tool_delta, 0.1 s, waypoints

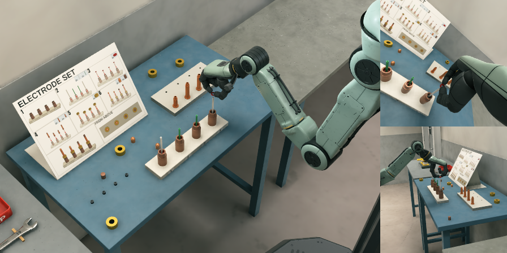R 83 1237 1288, -5 100 6, -72 -8 69, 1, tips 23 40 129, 25 68 131, 8 53 80, -14 50 71. Base. Camera 1402, 0 74 68, 100 0 0

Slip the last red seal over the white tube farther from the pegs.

R499498518500500499499t500504498i501497498r500500499 B501500500
